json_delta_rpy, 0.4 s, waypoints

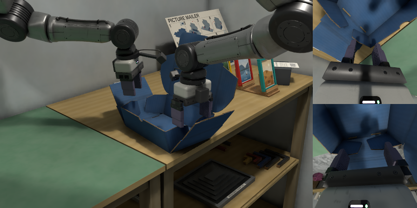R 277 -272 90, 0 0 -100, 80 -59 0, 92. L 357 -70 132, 11 -5 -99, -99 5 -12, 44. Base. Camera -616 -434 488, 89 26 -37, 28 -96 -2

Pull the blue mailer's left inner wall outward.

{"right": {"position": {"x": -2.0, "y": 0.8, "z": -4.9}, "rotation": {"roll": -0.1, "pitch": 0.0, "yaw": -0.1}}, "left": {"position": {"x": 31.3, "y": 2.6, "z": 10.5}, "rotation": {"roll": -0.2, "pitch": 3.3, "yaw": 16.8}}, "base": {"forward": 0.1, "left": -0.1, "turn_left": 0.0}}
